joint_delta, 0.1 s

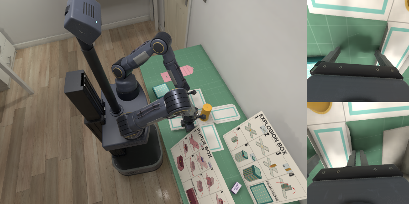R joints -7 44 -5 116 -44 29 44, 403 -181 25, 0 -6 -100, 0 -100 6, 13. L joints -34 58 -8 104 -26 32 53, 402 7 16, 0 5 -100, 1 -100 -5, 109. Torso joints 536. Base. Camera 172 -635 1154, 4 53 -85, 98 -17 -6

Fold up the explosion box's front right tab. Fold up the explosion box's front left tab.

R487508502499502496512501 L500500501500500500499499 B500500500
